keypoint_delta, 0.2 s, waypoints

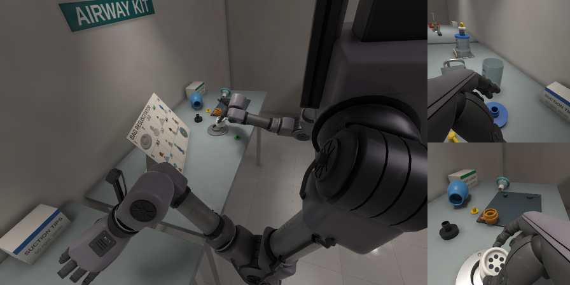R -28 577 986, -58 80 14, 33 7 94, 27, tips 15 16 124, 23 71 125, 5 45 62, -12 43 56, -28 40 51. L -324 410 221, -54 74 40, 60 0 80, 96, tips 15 12 123, 26 -105 124, 5 -106 125, -16 -106 122, -40 -102 103. Base. Camera 654, -7 60 80, 99 12 0

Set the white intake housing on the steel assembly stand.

R500500500506501514496498486t502516497i499484496m500500501r500499500l500499501 L500500500 B500500500
